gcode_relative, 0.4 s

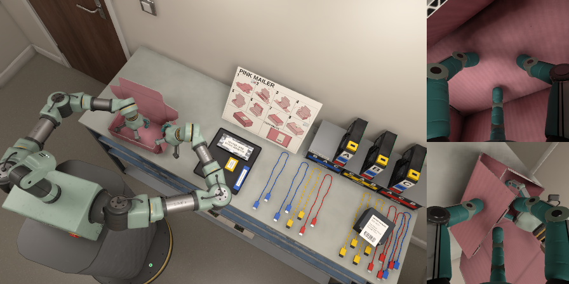R 452 -189 134, 6 67 -74, 8 74 67, 49, tips 0 -31 146, 29 16 146, -29 16 146. L 498 -21 18, 0 -1 -100, 11 99 -1, 60, tips 0 37 147, 34 -17 147, -33 -20 147. Base. Camera -84 -607 1492, 39 13 -91, 30 -95 0

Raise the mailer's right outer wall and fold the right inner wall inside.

T1 G91 G1 X13.6 Y-63.5 Z-11.2 A9.3 B-1.4 C0.2 S49.5
T1 M100 (thumb) 0.0 -1.3 0.6
T2 G91 G1 X-0.2 Y-0.7 Z0.1 A0.0 B0.0 C0.0 S59.5
T2 M100 (index) -0.8 -1.1 -1.3
T2 M100 (middle) 0.7 0.0 -1.2
